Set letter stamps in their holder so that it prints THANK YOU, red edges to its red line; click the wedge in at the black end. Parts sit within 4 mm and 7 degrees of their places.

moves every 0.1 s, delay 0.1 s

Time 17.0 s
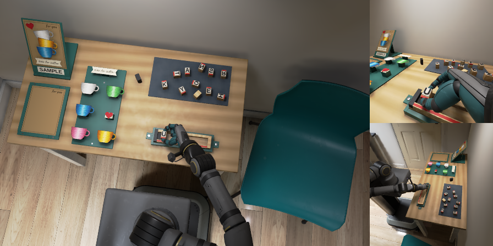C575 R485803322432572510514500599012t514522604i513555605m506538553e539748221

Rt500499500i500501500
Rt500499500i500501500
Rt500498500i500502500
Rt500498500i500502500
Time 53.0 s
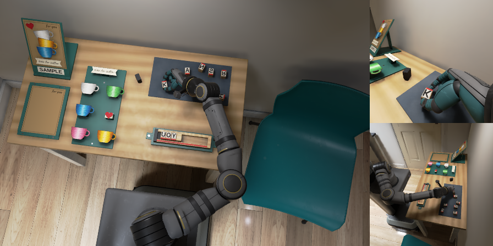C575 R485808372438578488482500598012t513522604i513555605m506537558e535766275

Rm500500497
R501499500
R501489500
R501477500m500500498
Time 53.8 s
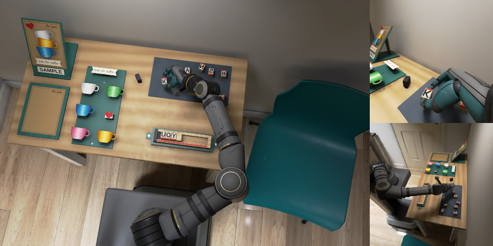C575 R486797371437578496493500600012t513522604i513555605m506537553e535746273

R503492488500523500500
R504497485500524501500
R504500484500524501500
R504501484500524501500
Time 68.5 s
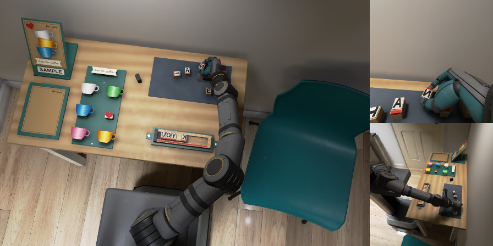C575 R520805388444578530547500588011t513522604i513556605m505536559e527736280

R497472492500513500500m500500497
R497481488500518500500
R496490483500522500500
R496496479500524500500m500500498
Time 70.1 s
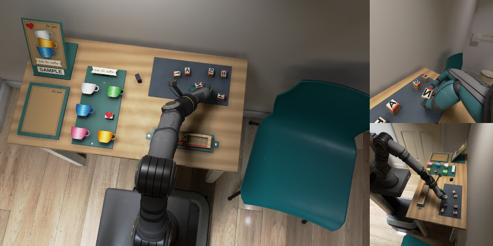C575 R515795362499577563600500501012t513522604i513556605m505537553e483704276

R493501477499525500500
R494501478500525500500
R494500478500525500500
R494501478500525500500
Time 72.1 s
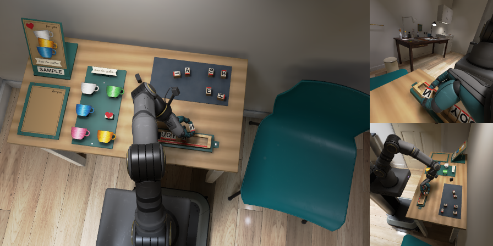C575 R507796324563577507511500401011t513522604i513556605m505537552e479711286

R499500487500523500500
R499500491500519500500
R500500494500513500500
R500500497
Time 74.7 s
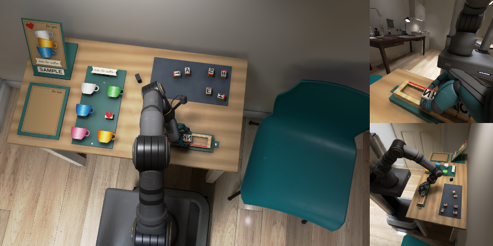C575 R505804319562578492487500401017t513519604i513560605m505537552e481717292

Rt500498500
Rm500500505
Ri500501500m500500505
Rm500500505
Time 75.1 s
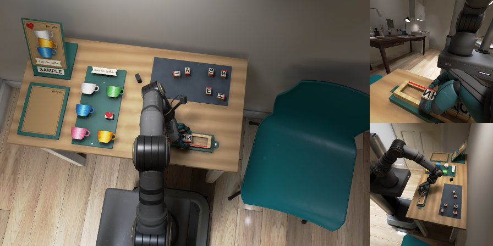C575 R505804319562578492487500401019t513517604i513561605m505537559e481717292

hold
hold
R500488500
R501477500500499500500
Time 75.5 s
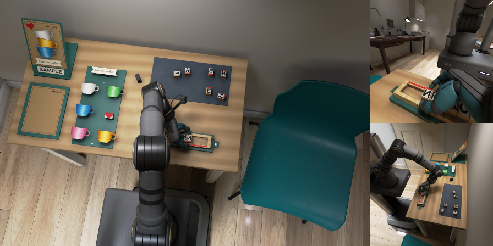C575 R505804319562578492487500401020t513517604i513562605m505536562e481717292

R501474501500496499500
R501480502500491499500
R501489505500485498500
R501495508500480498500
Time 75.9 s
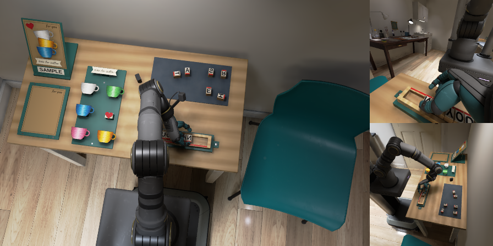C575 R506796320564577497495501400020t513517604i513562605m505536562e480712288

R502499511500477498500
R502500513500476498500
R503500514500476498500
R503500515500476498500
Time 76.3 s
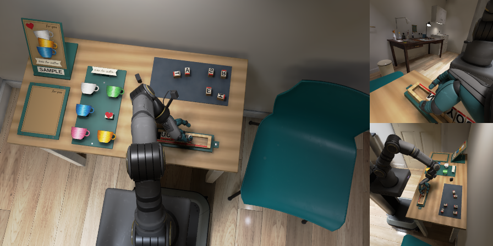C575 R506796325564576515522500402020t513517604i513562605m505536562e478710285

R503500515501476498500
R503500515501475498500
R503499515501475498500
R503500515501475498500
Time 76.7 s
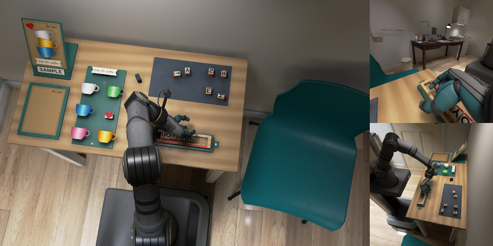C575 R507796330559574533549500413020t513517604i513562605m505536562e477708283

R503500516502476498500
R504500515502476498500
R505500515502476499500
R505500515501476499500
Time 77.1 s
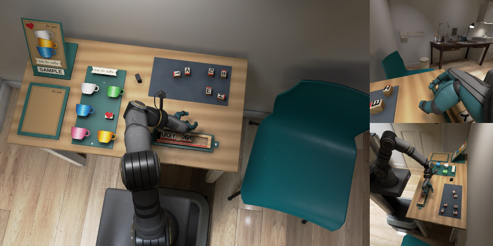C575 R508796337547572552574500433020t513517604i513562605m505536562e476706279

R505500516502476499500
R504500516502476499500
R505500516502476499500
R505500515502476499500
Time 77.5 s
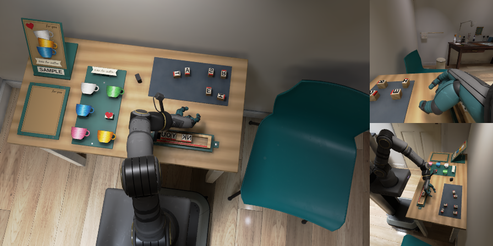C575 R509796342533570563588500453020t513517604i513562605m505536562e477704276

R505499516502476499500
R505500516502476500500
R505500516502476500500
R505500517502476500500
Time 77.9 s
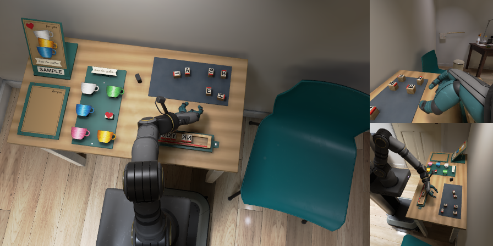C575 R510796348515568571598500479020t513517604i513562605m505536562e479702273

R506500517502476500500
R506500517502476500500
R506500517503475500500
R505500517503475500500
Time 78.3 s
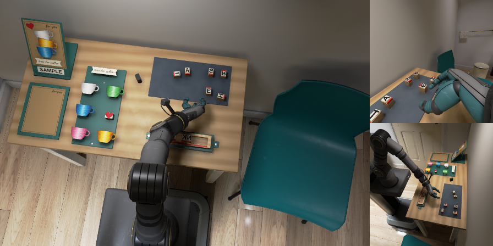C575 R511796354494567574600500507020t513517604i513562605m505536562e482702272

R505500517502475500500
R505500518502476501500
R505500519502476501500
R505500519502475501500
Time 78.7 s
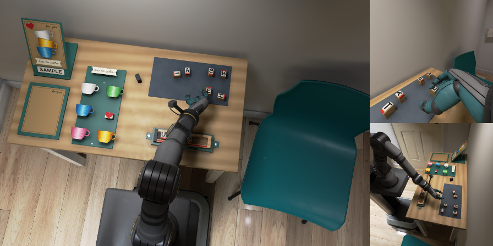C575 R512796360473565572594500535020t513517604i513562605m505536562e489703273

R505500519502475501500
R505500518502475501500
R505500519502475501500
R504500519502475501500
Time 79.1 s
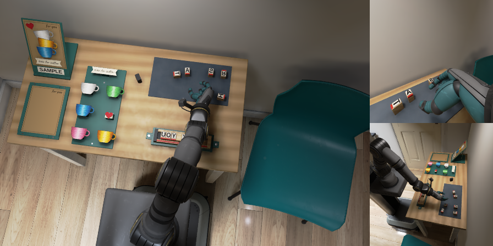C575 R513796367451562561578500563020t513517604i513562605m505536562e500707274

R505499520502475501500
R505499520502475502500
R505499520502476502500
R504500519501476502500
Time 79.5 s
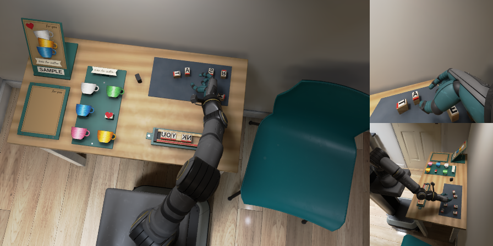C575 R514796372436560548560500580020t513517604i513562605m505536562e512714276

R504502519501476502500
R504504519501475502500
R503507520501475502500
R503509520500475501500
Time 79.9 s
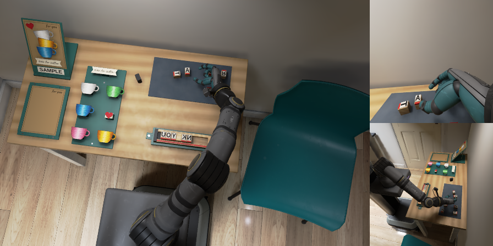C575 R515797378424558529535500594020t513517604i513562605m505536562e517725283

R503510518500476501500
R503509516500477502500
R502508513500480502500
R501506509500485501500
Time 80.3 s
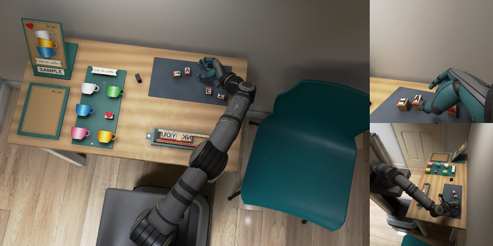C575 R516801384417556504505501600020t513517604i513562605m505536562e518744293

R500503505501491500500
R500500502501496500500
hold
hold
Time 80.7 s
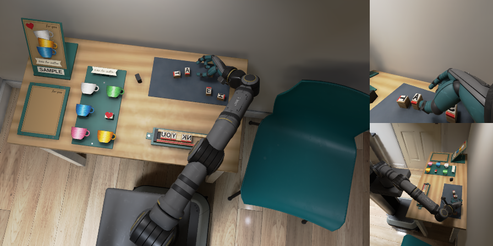C575 R516801384417556500500500600020t513517604i513562605m505536562e517753295

hold
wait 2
R487500500
R476501500500499500500
R471503500
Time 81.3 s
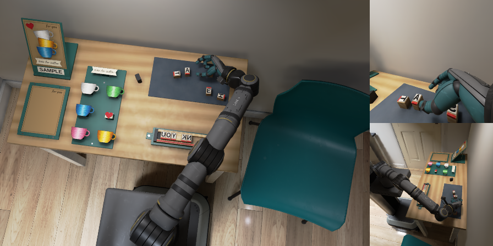C575 R513801384417556500500500600020t513517604i513562605m505536562e516750295

R476506500
R486510500
R494513500
R499515500
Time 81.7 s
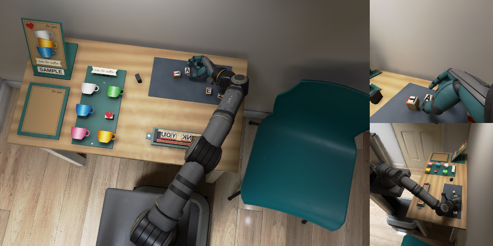C575 R507804384417556499499500600020t513517604i513562605m505536562e515747296

R500514500t500502500i500498500
R500510500t500504500i500496500
Ri500496500
R500502500t500504500i500496500
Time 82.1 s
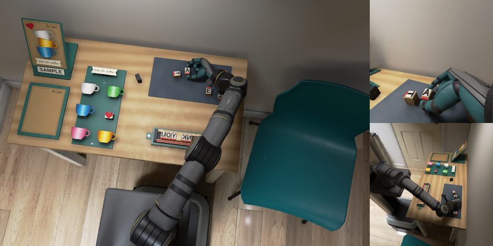C575 R507808384417556499499500600016t513520604i513559605m505536562e515750296

Rt500503500i500496500
Rt500503500i500496500
Rt499500500i500499500
Rt500505499i501494499m500500499
Rt501511497i502489497m500500497
R500493500t501513497i502487496
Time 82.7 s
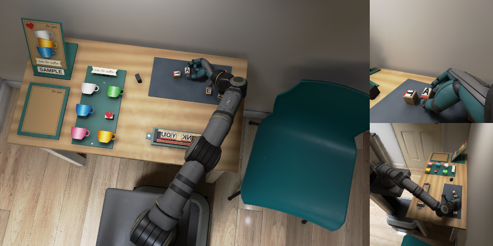C575 R507808385417556499499500600012t513521604i513557605m505536562e515750296

R500482500t501513497i502487496m500500497
R501471497t501513497m500500497
R501467491500501500500
R503472480500502500500m500500497e505460483
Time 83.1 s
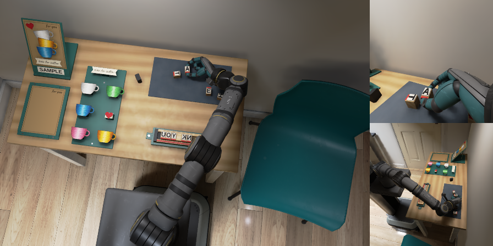C575 R507801384417556499499500600011t513522604i514556605m505537557e515744295

R503481468500503500500
R505490456500503500500
R505495445500503500500m500500498
R507498438500503500500
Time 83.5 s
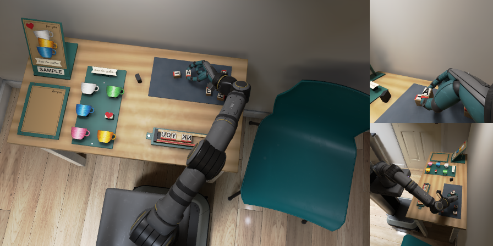C575 R508796373417556502503500600011t513522604i514556605m505537555e517729286

R507499434500503500500
R507500433499503500500m500501499e502468463
R507500433499503501500
R508500433499503501500
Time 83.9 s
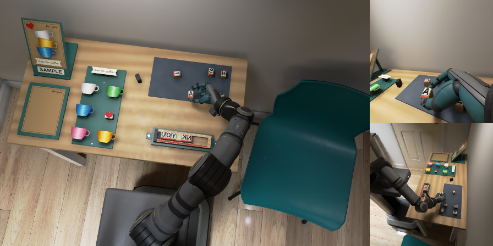C575 R510796349418556507508500600011t513522604i514556605m505537553e517717273

R508500433500503501500
R507500437500503500500
R506500443500503500500
R505500454499503500500
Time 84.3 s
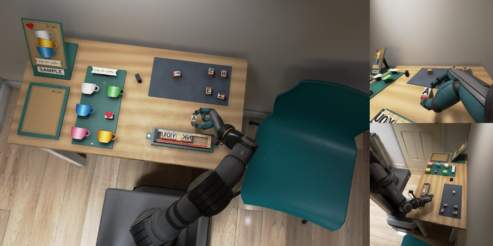C575 R512796330418556510512500599012t513522604i514556605m505537553e515710264

R504500467
R503500479
R502500490500500500500t502513497
hold
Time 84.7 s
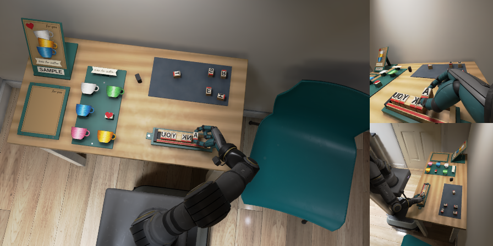C575 R513796318418556512514500599012t513522604i514556605m505537553e514708260

hold
hold
hold
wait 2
R500505501
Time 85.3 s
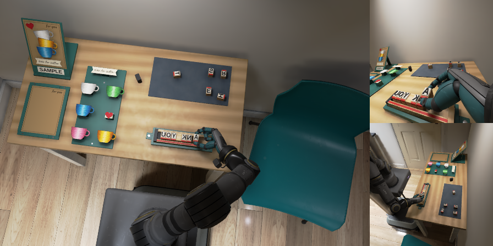C575 R513796318418556512514500599012t514522604i514556605m505537553e514708260

R501510502
R500514502
R499514501
R497514501
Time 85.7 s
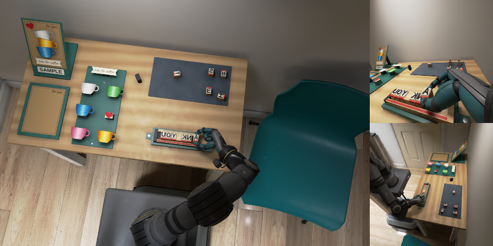C575 R513800318418556512514500599012t514522604i514556605m505537553e516710261

R497512501
R498510501
R499507501t501510498i500491498
R500505500t500503499i500497499
